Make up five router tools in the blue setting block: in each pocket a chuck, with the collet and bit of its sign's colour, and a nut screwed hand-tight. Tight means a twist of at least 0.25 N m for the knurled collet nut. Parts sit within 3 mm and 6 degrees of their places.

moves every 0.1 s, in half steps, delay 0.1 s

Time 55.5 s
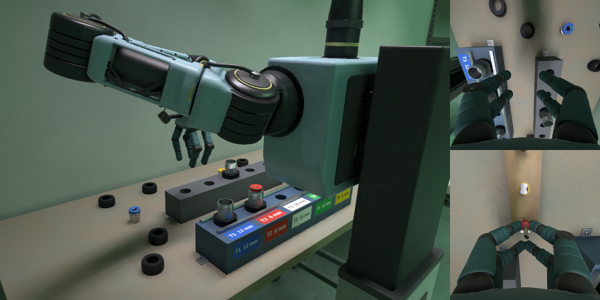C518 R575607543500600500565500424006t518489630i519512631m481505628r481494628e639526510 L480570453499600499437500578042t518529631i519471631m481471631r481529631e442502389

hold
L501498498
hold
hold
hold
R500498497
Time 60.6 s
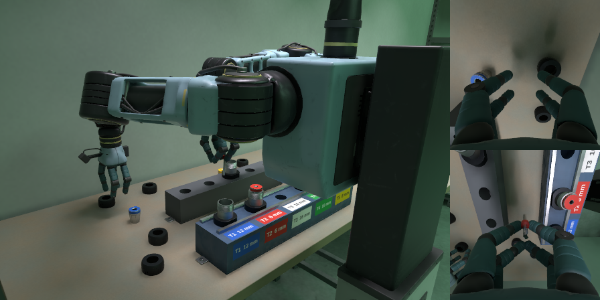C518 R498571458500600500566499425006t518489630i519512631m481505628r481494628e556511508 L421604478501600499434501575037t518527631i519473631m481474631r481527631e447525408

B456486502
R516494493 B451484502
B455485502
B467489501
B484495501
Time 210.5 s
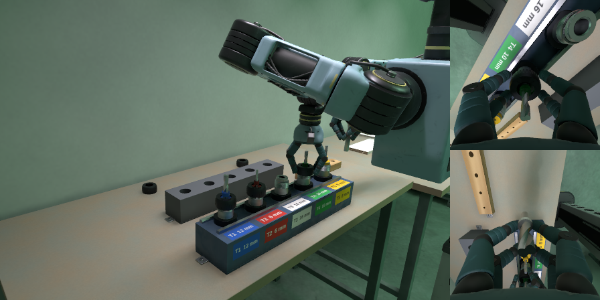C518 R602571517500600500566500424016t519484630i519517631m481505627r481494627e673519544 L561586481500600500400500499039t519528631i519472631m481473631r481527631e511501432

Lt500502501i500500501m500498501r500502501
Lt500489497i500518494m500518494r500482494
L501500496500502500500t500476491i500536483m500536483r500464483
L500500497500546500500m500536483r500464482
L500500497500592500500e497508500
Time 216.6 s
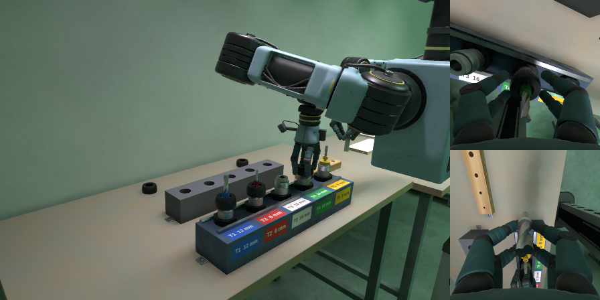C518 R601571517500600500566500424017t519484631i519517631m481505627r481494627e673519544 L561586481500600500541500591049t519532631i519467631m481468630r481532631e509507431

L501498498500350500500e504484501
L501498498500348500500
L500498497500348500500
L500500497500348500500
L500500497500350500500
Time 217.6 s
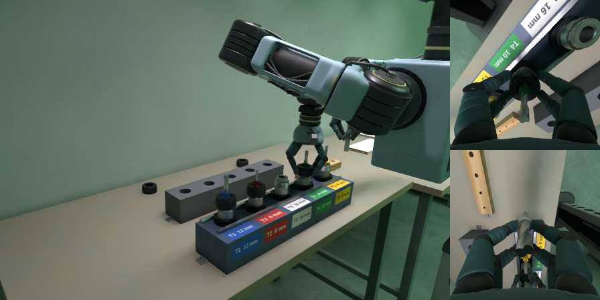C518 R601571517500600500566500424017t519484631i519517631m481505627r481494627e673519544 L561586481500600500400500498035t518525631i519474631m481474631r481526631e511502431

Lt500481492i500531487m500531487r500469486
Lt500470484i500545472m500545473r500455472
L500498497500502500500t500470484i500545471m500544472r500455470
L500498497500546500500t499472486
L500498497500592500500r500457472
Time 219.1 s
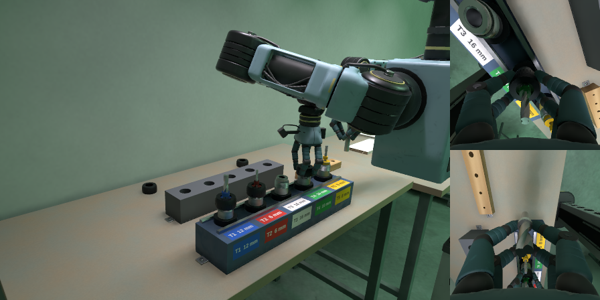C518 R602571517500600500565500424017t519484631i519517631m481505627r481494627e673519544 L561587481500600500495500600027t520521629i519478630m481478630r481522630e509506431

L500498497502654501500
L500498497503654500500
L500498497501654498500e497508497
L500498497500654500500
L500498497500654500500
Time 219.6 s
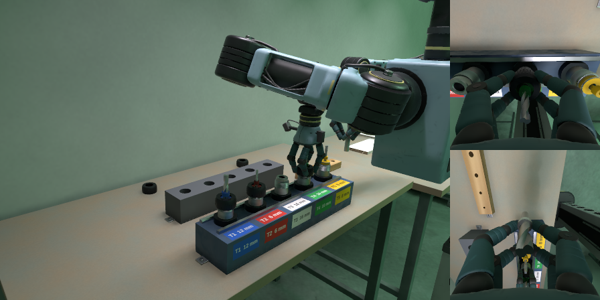C518 R602571517500600500566500424017t519484631i519517631m481505627r481494627e673519544 L561587481500600500583500556027t520521629i519478630m481478630r481522630e508509431

L500498497501654498500
L500498497501652498500
L500498497501652498500e497506497
L500498497500654500500
L500498497500654500500
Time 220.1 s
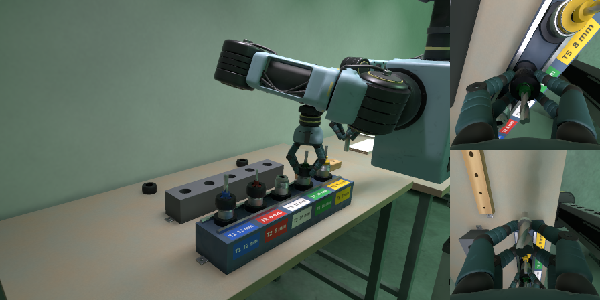C518 R601571517500600500566500424017t519484631i519517631m481505627r481494627e673519544 L561587481500600500591500459027t520521629i519478630m481478630r481522630e508510431

L500498497500654500500
L500498497498654499500
L500498497498654499500e498506499
L500498497498654499500t498473487i501544471m501542473r501457472
L500498497500652500500i501544471m501542473r501457472
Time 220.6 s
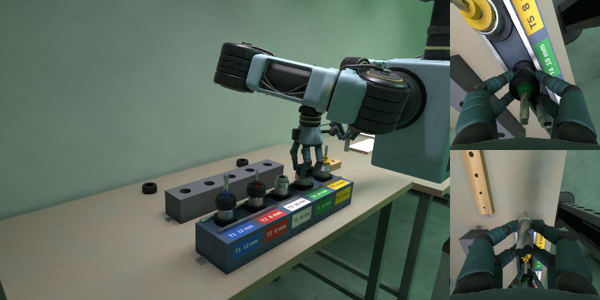C518 R601571517500600500565500424017t519484631i519517631m481505627r481494627e673519544 L561587481500600500512500401027t520521629i519478630m481478630r481522630e508512431

L500498497500642500500i501544471m501542473r501457472
L500498497500604500500i501544471m501543473r501457472
Li501544471m501543473r501457472
Li501544470m501543472r501457472
Li501544470m501543472r501457472
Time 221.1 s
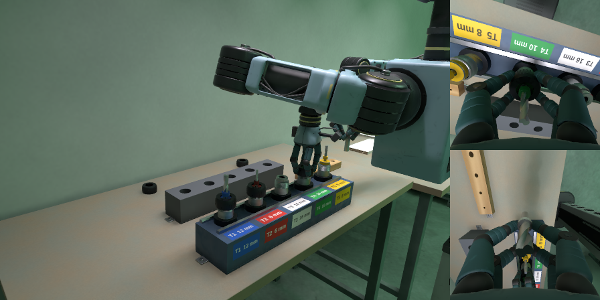C518 R602571517500600500565500424017t519484631i519517631m481505627r481494627e673519544 L561587481500600500442500419027t519521629i519478630m481478630r481522630e507513430

Li501544470m501543472r501457472
Li501544471m502543472r502457472
Lt499480492i501534482m501533483r501467483
L500498497500498500500t500494498i500511497m500510497r500490497
L500498497500494500500t500501500i500499500m500499500r500501500
L500498497500488500500t500503500i500497500m500497500r500503500
L500498497500474500500t499505500i500495500m500495500r500505500e503492503
L500498497500438500500t499508501i500493500m500492500r500508500
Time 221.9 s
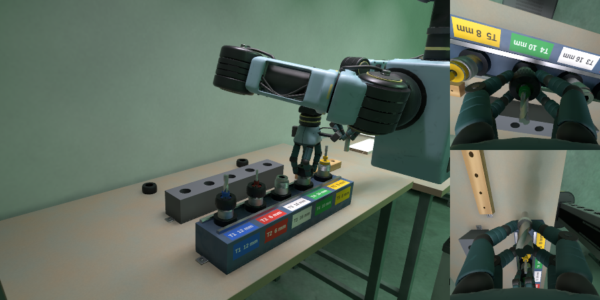C518 R602571517500600500566500424017t519484631i519517631m481505627r481494627e673519544 L561587481500600500443500418033t520524630i519474630m481475630r481525630e507513430

L500498497500398500500t499509501i500493500m500492500r500509500
L500498497500370500500t499505502m500495501r500506501
L500500497500356500500t500502501i500498501r500502501
L501500498500352500500e503492503
L503500497500350500500
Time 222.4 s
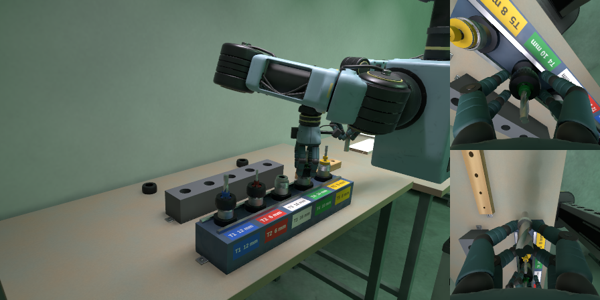C518 R601571517500600500566500424017t519484631i519517631m481505627r481494627e673519544 L561586481500600500500500400049t519532631i519467631m481468631r481533631e507512430

L503498497500348500500
L501498496500348500500
L500498497500348500500
L500500497502350501500e502492501
L500500497502350501500
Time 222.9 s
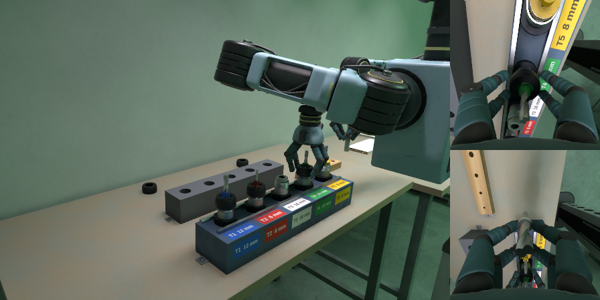C518 R602571517500600500566500424017t519484631i519517631m481505627r481494627e673519544 L561587481500600499590499456048t519532631i519468631m481468631r481532631e508511431

L500500497502350501500
L500500497500350500500e503488500
L500498497500348500500
L501498498500348500500
L501498498500348500500
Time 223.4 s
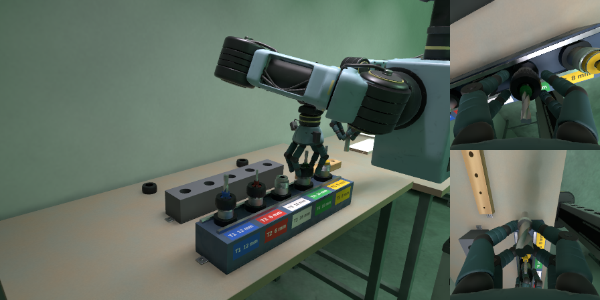C518 R601571517500600500566500424017t519484631i519517631m481505627r481494627e673519544 L561587481500600500586500552048t519532631i519468631m481468631r481532631e508508431

L501500498500350500500
L500500497500350500500e506486502
L500500497500350500500
L500498497500350500500
L500498497500350500500
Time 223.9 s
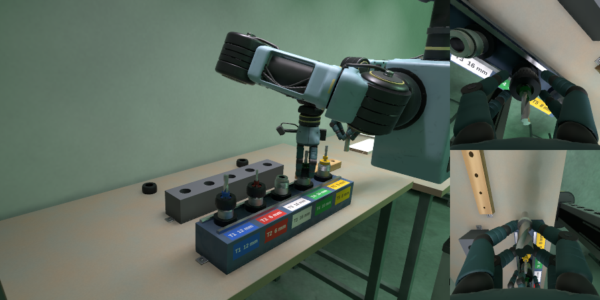C518 R601571517500600500565500424017t519484631i519516631m481505627r481494627e673519544 L561587481500600500512500599048t519532631i519468631m481468631r481532631e509507431

L501498496500348500500
L503500497500348500500
L501500498500348500500e509482505
L501500498500350500500
L500498497499350502500t500493500i500508500m500507500r500493500
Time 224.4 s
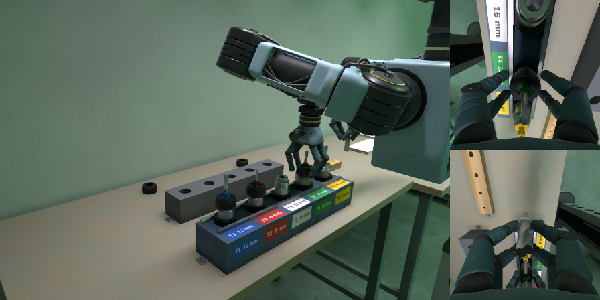C518 R601571517500600500565500424017t519484631i519517631m481505627r481494627e673519544 L561587481500600500422500563048t519532631i519468631m481468631r481532631e510505431

L500498497500350500500t500496499i500507499m500506499r500494499
L500498497500360500500t500484496i500524493m500524494r500476493
L500500497500398500500t500495500i500506500m500505500r500495500
Lt500497501i500498501m500498501r500502501
Lt500491498i500517495m500516495r500483495
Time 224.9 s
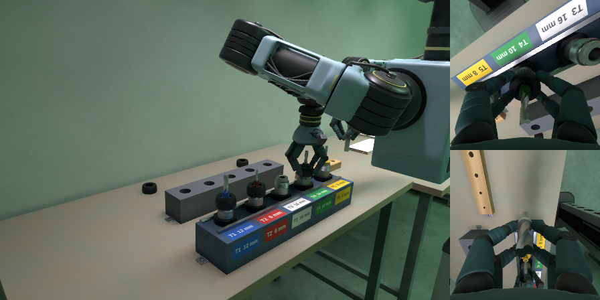C518 R602571517500600500565500424017t519484631i519517631m481505627r481494627e673519544 L561587481500600500403500474031t519524630i519476630m481476630r481524630e511501432

L500500497500502500500t500478491i500536482m500536483r500464483
L500500497500546500500t500469483i500548468m500548469r500453469
L500498497500592500500t499470484i500546469m500546470r500455470
L500498497500628500500t499471485
L500498497500646500500e496510499
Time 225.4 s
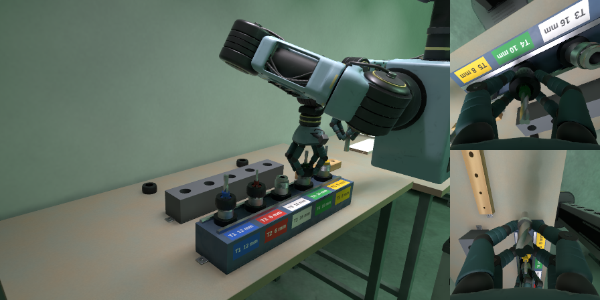C518 R602571517500600500566500424017t519484631i519516631m481505627r481494627e673519544 L561587481500600500400500491027t520521629i519477630m481477630r481522630e511503431

L500498497500652500500t499472486
L500498497500652500500
L500498497500654500500
L500498497500654500500
L500498497502654501500
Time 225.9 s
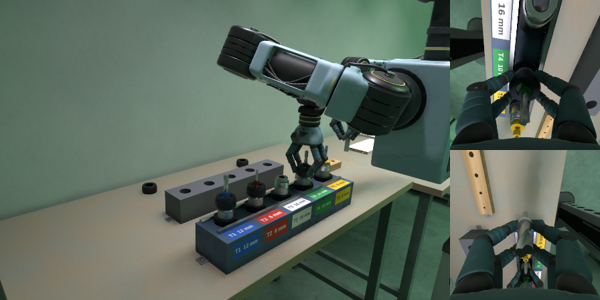C518 R601571517500600500566500424017t519484631i519516631m481505627r481494627e673519544 L561587481500600500431500572027t520521629i519477630m481477630r481522630e510505431

L500498497502654501500e497510500
L501498496502652501500
Rt500515494i501475488 L500498497500654500500
L500498497500654500500
L500498497500654500500e496510499
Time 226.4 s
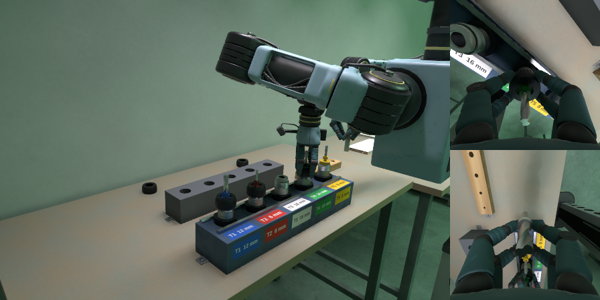C518 R602571517500600500565500424017t519484631i519517631m481505627r481494627e673519544 L561587482500600500526500597027t520521629i519478630m481477630r481522630e509507431

L500498497501654498500
L500498497500652500500
L500498497500652500500
L500498497501654498500e498506499
L500498497501654498500
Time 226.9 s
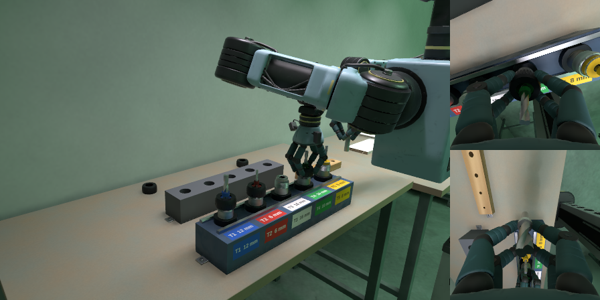C518 R602571517500600500565500424017t519484631i519517631m481505627r481494627e673519544 L561587482500600499596500529027t520521629i519478630m481477630r481522630e508510431

L500498497501654498500
L500498497500654500500
L500498497500654500500
L500498497500654500500e498504499
L500498497501652498500
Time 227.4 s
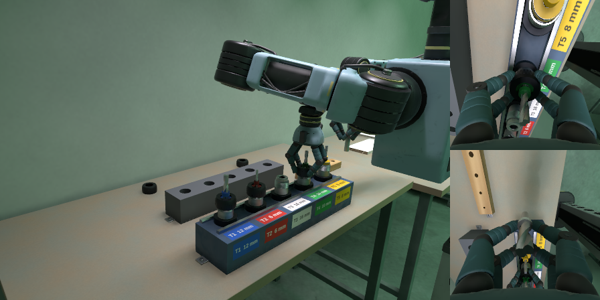C518 R602571517500600500565500424017t519484631i519517631m481505627r481494627e673519544 L561587481499600500567500426027t520521629i519478630m481477630r481522630e508511431

L500498497501652498500
L500498497500652500500
Ri501475488 L500498497500654500500
Ri501475488 L500498497500644500500e500502500
Ri501475488 L500498497500604500500
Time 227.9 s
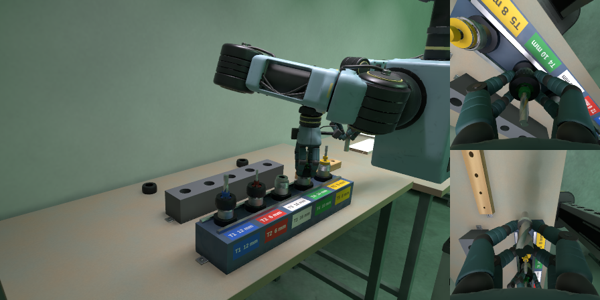C518 R601571517500600500565500424017t519484631i519517631m481505627r481494627e673519544 L561587481500600500482500402027t520521629i519478630m481477630r481522630e507512431

Ri501475488 L500498497500560500500
Ri501475488
Ri501475488
Ri501475488
Ri501475488
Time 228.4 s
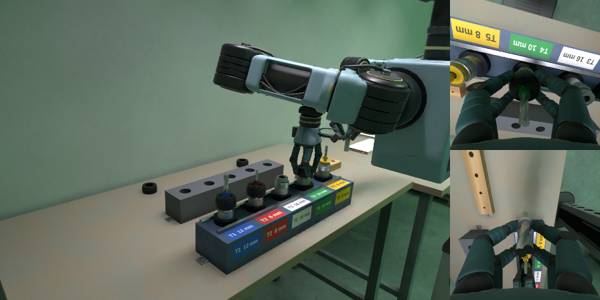C518 R601571517500600500566500424017t519484631i519517631m481505627r481494627e673519544 L561587481500600500440500420027t520521629i519478630m481477630r481522630e507512430

Ri501475488 Lt499480492i501535482m501535482r501466483
Ri501475488 L500498497500496500500t500494498i500511497m500511497r500489497
Ri501475488 L500498497500494500500t500501500i500499500m500499500r500501500
Ri501475488 L500498497500488500500t500503500i500497500m500497500r500503500
Ri501475488 L500498497500474500500t500505500i500495500m500495500r500505500
Ri501475488 L500498497500438500500t499508501i500492500m500493500r500508500
Ri501475488 L500500497500400500500t499508501i500492500m500493500
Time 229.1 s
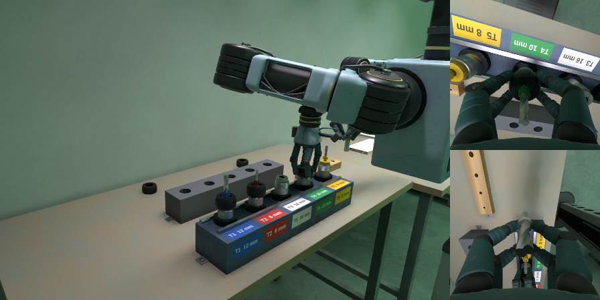C518 R601571517500600500565500424017t519484631i519517631m481505627r481494627e673519544 L561587481500600500445500417035t520525630i519474631m481473631r481526630e507512430

Ri501475488 L501500498500370500500t499505501i500495500m500496500
Ri501475488 L501500498500356500500i500499500e502492501
Ri501475488 L501498498500350500500
Ri501475488 L500498497500350500500
Ri501475488 L500498497500350500500
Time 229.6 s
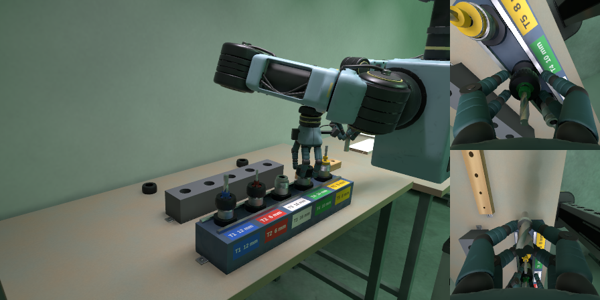C518 R601571517500600500565500424017t519484631i519517631m481505627r481494627e673519544 L561587481500600500530500404048t519532631i519468631m481468631r481532630e508511431

Ri501475488 L500500497500350500500
Ri501475488 L500500497500348500500e502494501
Ri501475488 L500500497500348500500
Ri501475488 L500498497500348500500
Ri501475488 L500498497502350501500e503488500
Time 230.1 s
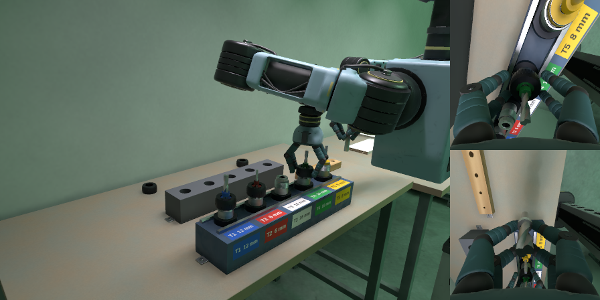C518 R601571517500600500565500424017t519484631i519517631m481505627r481494627e673519544 L561587481500600499593500464048t519532631i519468631m481468631r481532630e508511431

Ri501475488 L500498497502350501500
Ri501475488 L503500497502350501500
Ri501475488 L503500497500348500500
Ri501475488 L503500497500348500500e503490503
Ri501475488 L500500497500348500500
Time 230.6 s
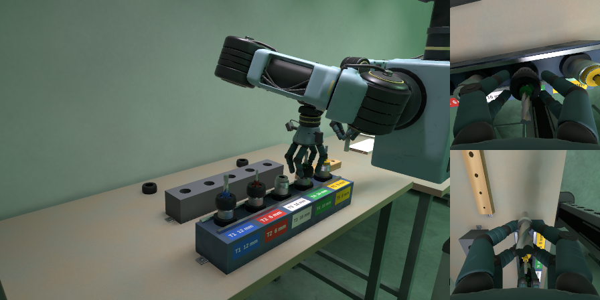C518 R602571517500600500565500424017t519484631i519517631m481505627r481494627e673519544 L561587481500600500574500568048t519532631i519468631m481468631r481532630e508509431

Ri501475488 L500498497500350500500
Ri501475488 L500500497500350500500
Ri501475488 L501498498500350500500e506486502
Ri501475488 L501500498500350500500
Ri501475488 L501498498500348500500
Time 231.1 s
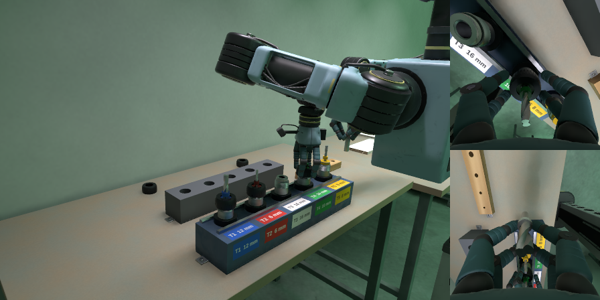C518 R601571517500600500566500424017t519484631i519517631m481505627r481494627e673519544 L561587481500600500492500600048t519532631i519468631m481468631r481532630e509507431

Ri501475488 L500498497500348500500
Ri501475488 L500498497500348500500
Ri501475488 L500500497500350500500e507484504
Ri501475488 L500500497500350500500t500493500i500507500m500507500r500493500
Ri501475488 L500500497500350500500t500488500i500511500m500511500r500489500
